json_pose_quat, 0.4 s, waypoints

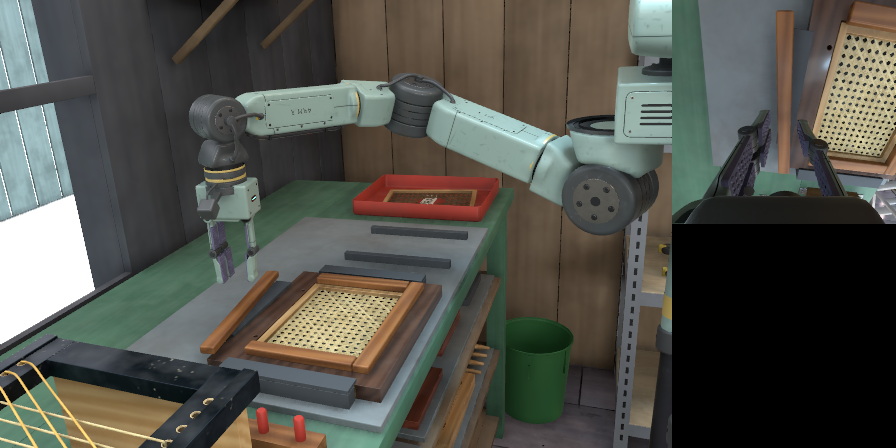R 774 203 118, 0 0 -100, -99 -14 0, 34. Base. Camera 234 996 505, 39 -86 -32, -92 -39 -8
{"arm": {"position": [0.774, 0.203, 0.118], "rotation": [0.001, -0.755, 0.656, -0.002], "gripper": 0.034}, "base": [0.000, 0.000, 0.000]}

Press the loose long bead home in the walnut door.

{"arm": {"position": [0.774, 0.203, 0.061]}}
